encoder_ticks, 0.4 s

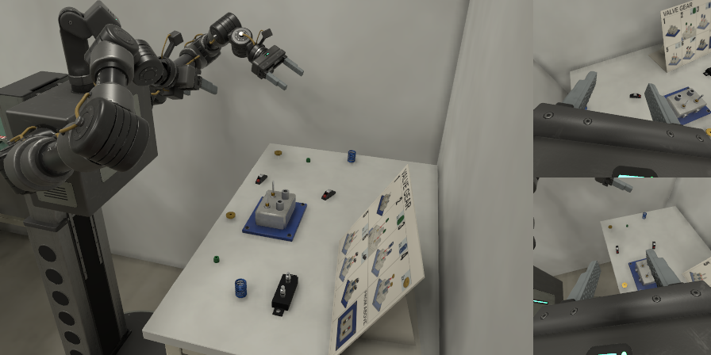R joints 115 22 -53 132 -66 4 -47, 350 49 427, 23 81 -54, 97 -15 19, 70. L joints 15 90 25 133 -61 -5 -78, 488 423 350, 87 -26 -41, -40 -87 -30, 74. Torso joints 723. Base. Camera 848 -981 830, -26 83 -50, 95 30 0
3359,2294,1442,3546,1292,2096,1517,70,2216,3072,2329,3558,1354,1990,1160,74,723,0,0,2048

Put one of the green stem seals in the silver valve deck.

3357,2312,1308,3545,1256,2102,1547,30,2174,2927,2319,3477,1316,1863,1009,30,723,0,0,2048
